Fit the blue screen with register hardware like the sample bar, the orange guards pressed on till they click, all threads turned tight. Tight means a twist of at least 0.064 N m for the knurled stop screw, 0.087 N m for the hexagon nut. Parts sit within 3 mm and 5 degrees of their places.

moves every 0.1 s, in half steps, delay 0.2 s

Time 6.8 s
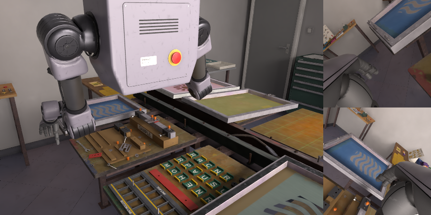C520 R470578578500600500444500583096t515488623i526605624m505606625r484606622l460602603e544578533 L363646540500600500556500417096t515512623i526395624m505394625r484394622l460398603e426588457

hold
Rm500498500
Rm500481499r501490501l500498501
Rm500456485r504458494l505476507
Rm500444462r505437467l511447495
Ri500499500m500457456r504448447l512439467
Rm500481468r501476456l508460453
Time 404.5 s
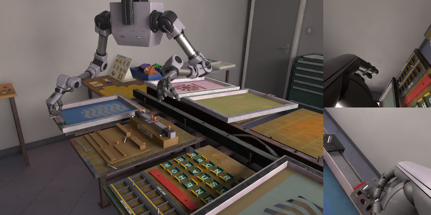C520 R330650628500600500440500420000t515536608i522555610m505544567r488541559l472539554e387587715 L509589527529574439572526565096t515512623i526395624m505394625r484394622l460398603e562577632

hold
R500502498500502500500t504520488i498482487l500500499
R500502500500512500500
R500502500502520500500t505521487i499482486m500500499r500500499
R500502500502526500500
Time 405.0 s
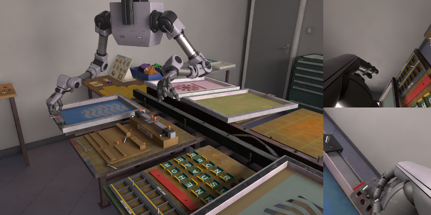C520 R330650628500600500438500421000t515536608i522555610m505544566r488542559l472539553e388588715 L509589527529574439572526565096t515512623i526395624m505394625r484394622l460398603e562577632

R500502500500526500500t505522486i499480485
R500502500500528500500
R500502500500528500500t505523485i498480484m500501499r500500499l500500499
R500502500500528500500
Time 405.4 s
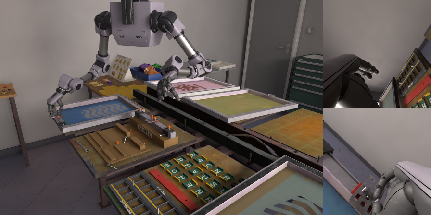C520 R330650628500600501425501433000t515536608i522555610m505544565r488542558l472539553e391589712 L509589527529574439572526565096t515512623i526395624m505394625r484394622l460398603e562577632

R500502500500524500500t505525484i498479483
R500502500500516500500
Ri499478482m500500499r500501499l500501499
Rt506526483i498477481
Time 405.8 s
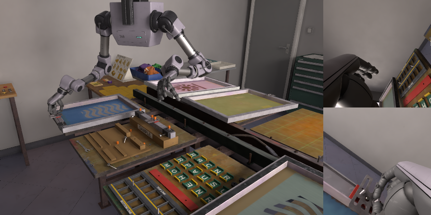C520 R330650628500600500415501448000t515536608i522555610m505545564r488542557l472539552e395591709 L509589527529574439572526565096t515512623i526395624m505394625r484394622l460398603e562577632

hold
R500502498500502500500
R500502500500510500500
R500502500500520500500
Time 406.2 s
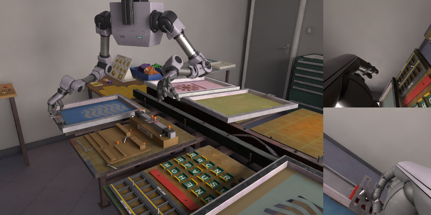C520 R330650628500600500414501449000t515536609i522555610m505545563r488543556l472540551e396592708 L509589527529574439572526565096t515512623i526395624m505394625r484394622l460398603e562577632

R500502500502526500500
R500502500502528500500
R500502500500528500500
R500502500500526500500
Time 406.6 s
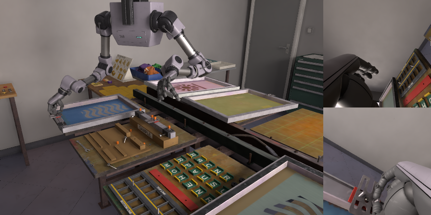C520 R331650628500600501407501462000t515536609i522555610m505545563r488543556l472540551e398593706 L509589527529574439572526565096t515512623i526395624m505394625r484394622l460398603e562577632

R500502500500526500500
R500502500500524500500
R500502500500516500500
hold
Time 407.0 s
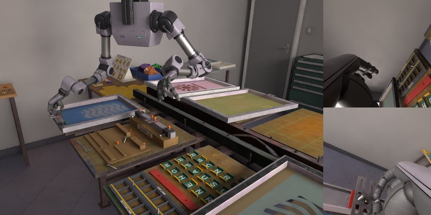C520 R331650628500600500402501480000t515536609i522555610m505545563r488543556l472540551e400594701 L509589527529574439572526565096t515512623i526395624m505394625r484394622l460398603e562577632

hold
R500502500500512500500
R500502500500522500500
R500502500500526500500
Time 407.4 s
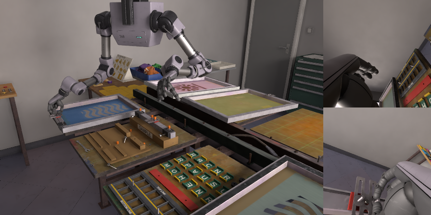C520 R331650628500600500401500485000t515536609i522555610m505545563r488543556l472540551e401594699 L509589527529574439572526565096t515512623i526395624m505394625r484394622l460398603e562577632

R500502500500526500500
R500502500500526500500
R500502500502528500500
R500502500502528500500
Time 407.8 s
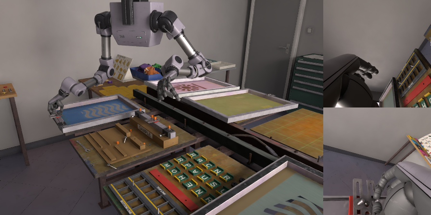C520 R331650628500600500400500504000t515536609i522555610m505545563r488543556l472540551e402595695 L509589527529574439572526565096t515512623i526395624m505394625r484394622l460398603e562577632

R500502500500524500500
R500502500500516500500
hold
hold
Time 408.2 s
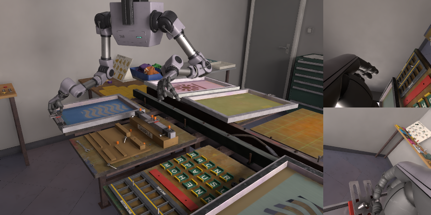C520 R331650628500600500402500522000t515536609i522555610m505545563r488543556l472540551e403596690 L509589527529574439572526565096t515512623i526395624m505394625r484394622l460398603e562577632

R500502500500510498500
R500502500500520498500
R500502500500526500500
R500502500500526500500
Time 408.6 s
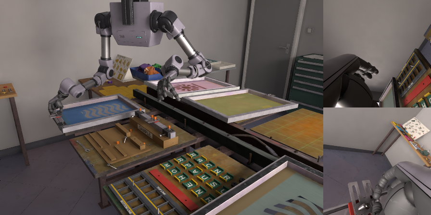C520 R331650628501600500404501528000t515536609i522555610m505545563r488543556l472540551e402596689 L509589527529574439572526565096t515512623i526395624m505394625r484394622l460398603e562577632

R500502500500528500500
R500502500500526500500
R500502500500526500500
R500502500500524500500
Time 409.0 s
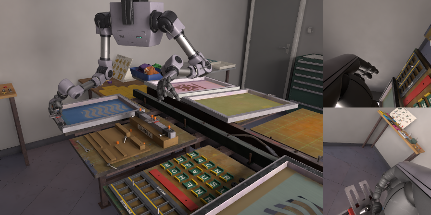C520 R331650629501600500411501546000t515536609i522555610m505545563r488543556l472540551e402596684 L509589527529574439572526565096t515512623i526395624m505394625r484394622l460398603e562577632

R500502500500516500500
hold
hold
R500502500500514500500
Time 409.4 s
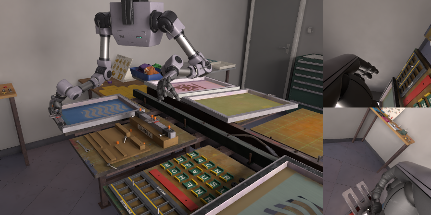C520 R331650629500600500418500558000t515536609i522555610m505545563r488543556l472540551e400596680 L509589527529574439572526565096t515512623i526395624m505394625r484394622l460398603e562577632

R500502500500524500500
R500502500500518498500
hold
R498502500500502500500t507526482i499477480m500500499
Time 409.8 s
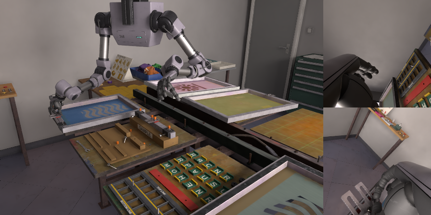C520 R331650629500600500425500566000t515536609i522555610m505545563r488543556l472540551e400595678 L509589527529574439572526565096t515512623i526395624m505394625r484394622l460398603e562577632

hold
hold
R500502500500494500500t505521487i499481486
R500502500500490500500t502508497i500493496
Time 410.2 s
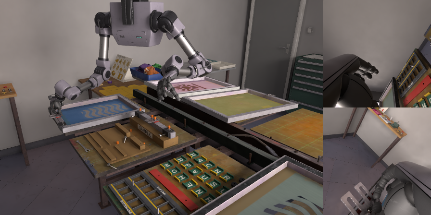C520 R331650629501600500426501568000t515536609i522555610m505545562r488543556l472540551e399595677 L509589527529574439572526565096t515512623i526395624m505394625r484394622l460398603e562577632

R500502502500486500500t500499500i500501500
R498502502500476500500
R498504500500442500500t500499500
R496502500500406500500t500498500i500502500
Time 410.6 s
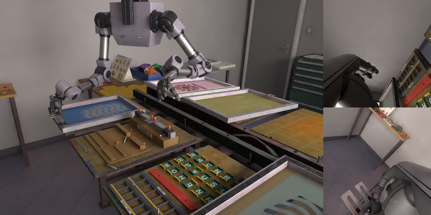C520 R331650629501600500422501562000t515536609i522555610m505545562r488543556l472540551e400596678 L509589527529574439572526565096t515512623i526395624m505394625r484394622l460398603e562577632

R498502502500386500500t500496500i500504500
R496500502500378500500t500496500
R496498500498380500500t500496500
R498498498498380502500
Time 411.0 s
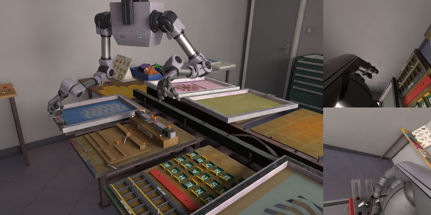C520 R331650629501600501400501502004t515533608i522558610m505545562r488543556l472540551e402596692 L509589527529574439572526565096t515512623i526395624m505394625r484394622l460398603e563577632

R498498496498380502500t500501500i500501500m500499505r500498504l500499503
R498498496498380500500m500499506r500497506l501498505
R498496496498384498500t500503500m500500506r500498506l501498506
R500496496496390498500m500500506r500499505
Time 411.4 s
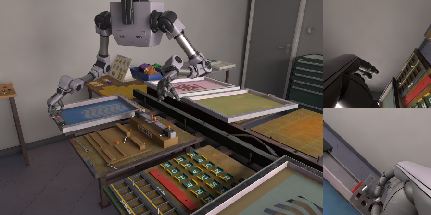C520 R330651628500600502433501426006t515531609i522560610m505544565r488542558l472540552e393590711 L509589527529574439572526565096t515512623i526395624m505394625r484394622l460398603e563577632

R500496496496424500500m500500505r500500504l500499503
Rm500499504l500500502
R504500498t501500500r500500502l500500502
Rm500500502
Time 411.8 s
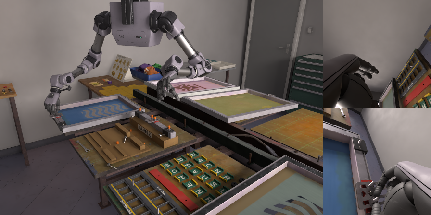C520 R330650627499600501488501401004t515533609i522560610m505544572r489540564l473538558e374581718 L509589527529574439572526565096t515512623i526395624m505394625r484394622l460398603e563577632

R498498500500498500500t501501500i500498500
R500500500500494500500t500504500i500495500
R502500498500490500500t500505500i500495500
R502500498500490500500i500494500
